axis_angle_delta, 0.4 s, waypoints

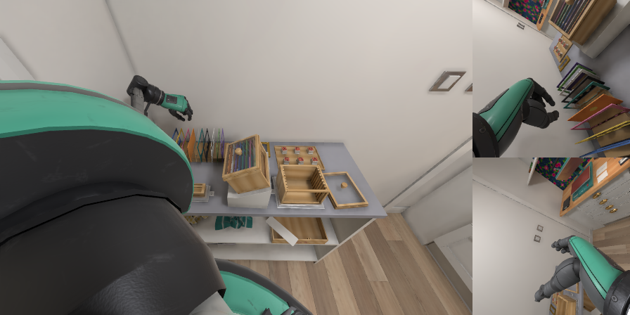R 417 -383 556, 52 86 3, 82 -48 -32, 96, tips 15 -12 123, 21 106 124, 4 106 125, -13 107 122, -28 104 102. L 369 690 221, 34 22 -91, -71 70 -10, 3, tips 15 -33 124, 16 -60 125, 7 -44 74, -10 -40 66, -22 -39 60. Base. Head 45 46. Camera 57 57 669, 49 49 -72, 71 -71 0

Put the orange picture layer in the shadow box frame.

right position: 0.0 0.0 0.0
left position: -0.3 0.0 -10.4; rotation: 0.81 0.46 -0.35 0.4; thumb: 0.0 0.0 0.0; index: 0.0 0.0 0.0; middle: 0.0 0.0 0.0; ring: -0.1 0.0 0.0; little: 0.0 0.0 0.0
base: 0.0 0.0 0.0
head: -0.1 0.0
